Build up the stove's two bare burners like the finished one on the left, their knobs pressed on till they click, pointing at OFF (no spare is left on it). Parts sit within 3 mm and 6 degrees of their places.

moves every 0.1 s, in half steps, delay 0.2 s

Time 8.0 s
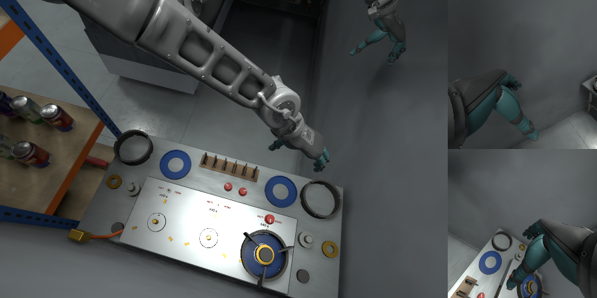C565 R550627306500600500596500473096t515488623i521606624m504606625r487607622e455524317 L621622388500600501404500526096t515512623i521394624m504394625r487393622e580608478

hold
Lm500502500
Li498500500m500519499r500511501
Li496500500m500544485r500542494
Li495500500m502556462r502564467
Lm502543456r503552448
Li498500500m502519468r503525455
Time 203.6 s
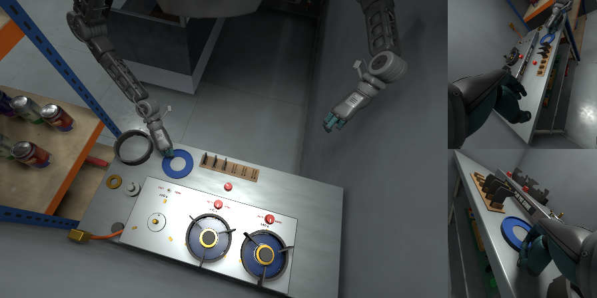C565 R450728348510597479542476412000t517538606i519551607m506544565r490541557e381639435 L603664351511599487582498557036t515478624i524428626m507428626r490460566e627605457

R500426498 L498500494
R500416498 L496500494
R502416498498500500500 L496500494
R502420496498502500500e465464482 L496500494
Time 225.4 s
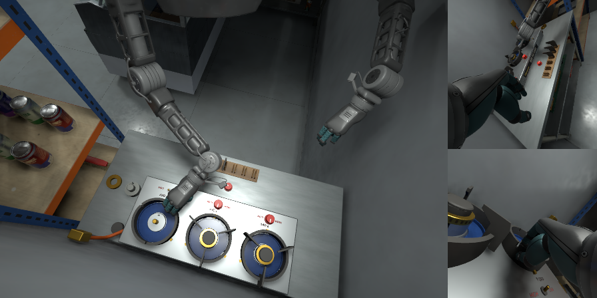C565 R466701281465587466440451436002t517538623i520558626m503553625r487554621e440647381 L596664339511599488582497557036t515478624i524428626m507428626r490460566e634594439

R500500500
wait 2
R500504500500500500500t502518492i500487495m501495497r500498499
Rt500499500i500499500m500499500r500499500
R500504502t500498500i500502500m500502500r500502500
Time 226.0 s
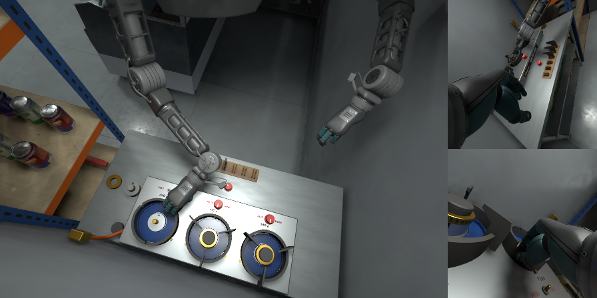C565 R466701281465587466440452436002t517538623i520558626m503553625r487554621e440647381 L596664339511599488582497557036t515478624i524428626m507428626r490460566e634594439

Rt500496500i500504500m500504500r500504500
Rt499494500i500506499m500510499r500506500
R500502502t498493501i501505499m500510500r500508500
R500488500t498496501i501502499m500506500
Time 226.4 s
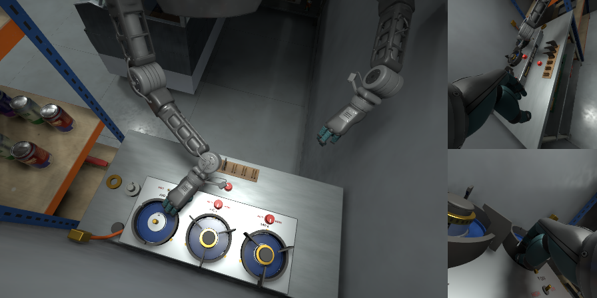C565 R466702281465588466440452436009t517535623i520561626m504556625r487557621e440647381 L596664339511599488582497557036t515478624i524428626m507428626r490460566e634594439

R500472500t499499501
R498454498i501498500e478502499
R498440498e476500497
R498440498
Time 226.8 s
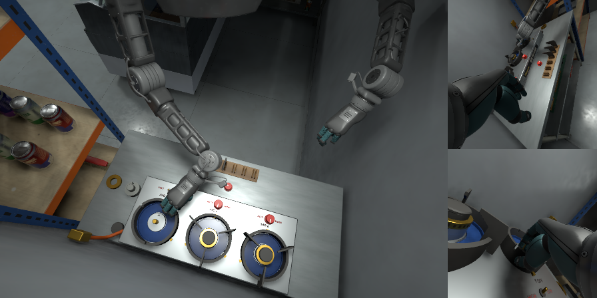C565 R466698281465587466440452436019t515529624i521565625m504564625r487564621e439647381 L596664339511599488582497557036t515478624i524428626m507428626r490460566e634594439

R500452500
R500474502
hold
R500500500
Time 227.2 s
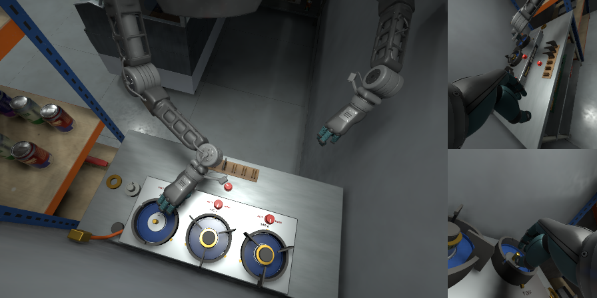C565 R466687281465588466440452436018t515530624i521563625m504564625r487564621e436647381 L596664339511599488582498557036t515478624i524428626m507428626r490460566e634594439

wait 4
R502500500
hold
hold
hold
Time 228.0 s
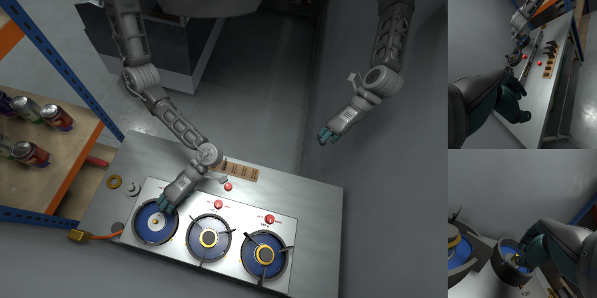C565 R466686281465587466440452436018t515530624i521563625m504564625r487564621e436647381 L596664339511599488582497557036t515478624i524428626m507428626r490460566e634594439

Rt500499500i500502501m500500501
Rt499490502i500513503m501507502r501495498
Rt499475502i501527502m501521503r502482485
Rt500464499i502533499m502534501r503476466
Rt501467497i502530497m502534499r502482451
Rm502524497r501494465
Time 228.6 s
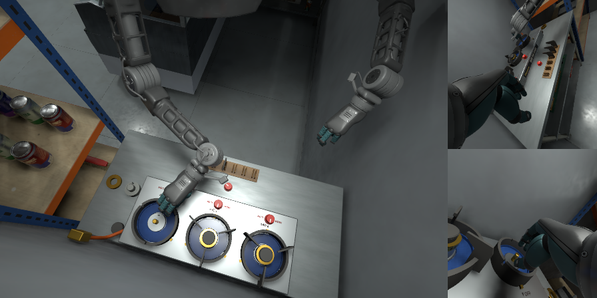C565 R466686281465587466440452436038t514520626i522576628m504571627r488557618e436647381 L596664339511599488582497557036t515478624i524428626m507428626r490460566e634594439

Rr500502481
Rr500501493
Rm500501500
hold
